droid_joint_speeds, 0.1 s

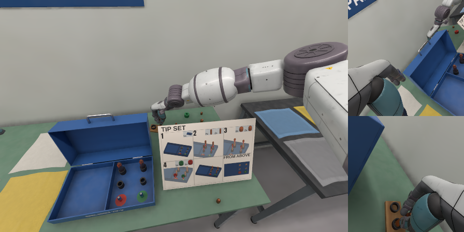R joints 117 33 -118 95 -115 33 -138, 786 -30 86, 0 -1 -100, 80 60 0, 3, tips 22 46 153, 30 67 154, 5 72 154. L joints 79 110 -52 125 108 -52 -10, 487 496 357, 1 1 -100, -90 44 -1, 119, tips 22 14 152, 30 -130 154, 6 -130 154. Torso joints 480. Base. Head -10 42. Camera 199 -14 649, 73 -13 -67, -17 -98 0

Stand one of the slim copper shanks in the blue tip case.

[0.10, -0.03, -0.11, 0.01, 0.05, -0.05, 0.04, 1.00, 0.000, 0.000, 0.000, 0.000, 0.000, 0.000, 0.000, 0.000, 0.000, 0.00, 0.00, -0.01, 0.00, 0.00, 0.01, 0.00, 0.00, 0.000, 0.000, 0.000, 0.000, 0.000, 0.000, 0.000, 0.000, 0.000, 0.003, 0.000, 0.000, 0.00, 0.00, 0.00]
